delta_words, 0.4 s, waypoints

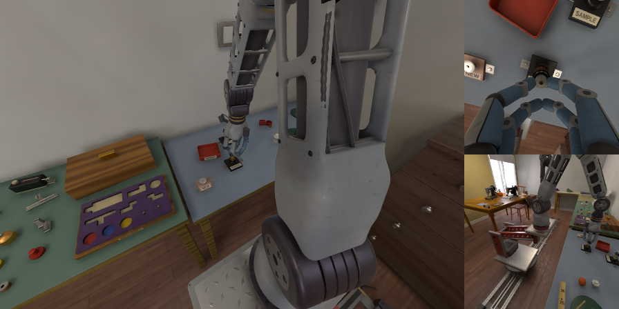R 16 456 477, -1 100 0, 66 0 75, 14, tips 19 -15 147, 18 15 146, -18 6 143, -18 -6 143. Base. Head -31 45. Camera 549, 0 71 71, 100 0 0

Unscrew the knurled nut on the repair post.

R right 4 away 16 ccw 55 close 14t500512495i500484493m500493497r500507497 B500500500 E500499
